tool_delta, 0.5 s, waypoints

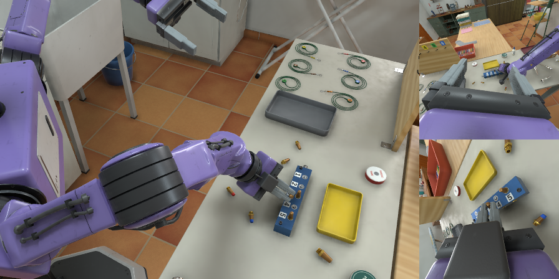R 191 717 517, 74 68 0, -56 61 -55, 8. L -3 394 694, 80 32 -51, -60 32 -73, 94. Camera 786, 1 72 69, 100 -1 0

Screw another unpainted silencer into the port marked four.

R511505508510488408498 L500500500
